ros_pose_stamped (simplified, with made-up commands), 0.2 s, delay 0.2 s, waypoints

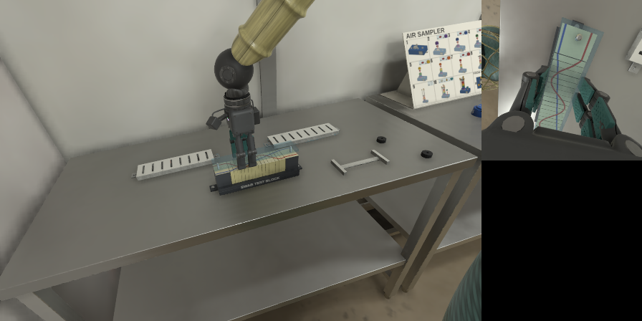R 632 234 89, 0 0 -100, 100 -2 0, 51. Base. Camera 95 359 457, 80 -17 -57, -27 -96 -10
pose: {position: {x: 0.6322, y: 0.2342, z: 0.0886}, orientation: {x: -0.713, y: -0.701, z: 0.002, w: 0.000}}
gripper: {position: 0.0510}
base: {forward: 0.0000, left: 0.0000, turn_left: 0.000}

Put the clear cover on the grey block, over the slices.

pose: {position: {x: 0.6325, y: 0.2341, z: 0.0798}, orientation: {x: -0.711, y: -0.704, z: 0.000, w: -0.001}}
gripper: {position: 0.0412}
base: {forward: -0.0003, left: 0.0000, turn_left: 0.001}
